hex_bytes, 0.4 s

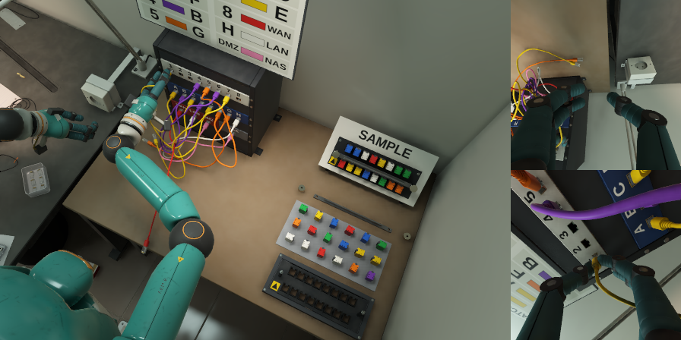R -204 879 691, 39 -3 92, -49 84 23, 12, tips 0 -7 144, 12 10 144, -12 33 146. L -423 973 598, 38 77 51, -79 -1 61, 31, tips 0 25 145, 12 -24 146, -12 -23 146. Base. Camera 1171, 3 90 43, 100 -3 0

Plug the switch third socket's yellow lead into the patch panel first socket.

8237FE869800800800FFF800800800800800800800800800800800800800800800BFB800800800800800800800800800800800800
